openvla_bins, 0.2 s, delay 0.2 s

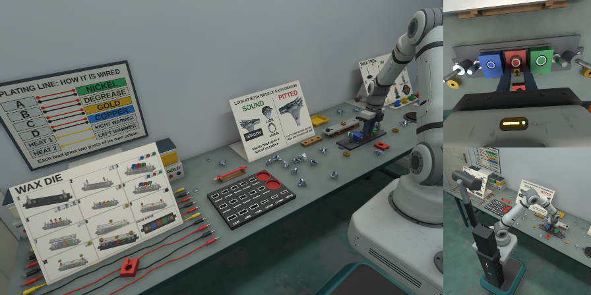R 707 -72 1188, 9 84 53, 88 -32 36, 26. Base. Camera 670, -9 -85 -53

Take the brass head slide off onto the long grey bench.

128 128 128 128 128 128 17 128 128 128
